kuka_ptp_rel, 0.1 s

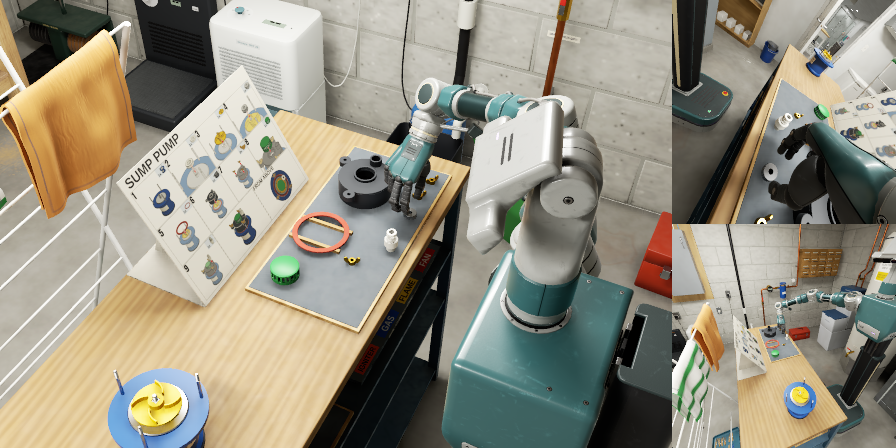R joints 61 76 -83 50 134 -83 -117, 413 -547 59, 0 1 -100, 18 98 1, 40, tips 15 20 124, 24 74 125, 6 74 125, -10 40 66, -21 39 59. Torso joints 757. Base. Camera -15 620 1194, 33 -64 -70, -89 -45 -1

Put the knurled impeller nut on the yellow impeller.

PTP_REL {A1 -0.33, A2 -0.52, A3 0.05, A4 -0.78, A5 0.12, A6 0.02, A7 -0.41}
GRIP(40.3)
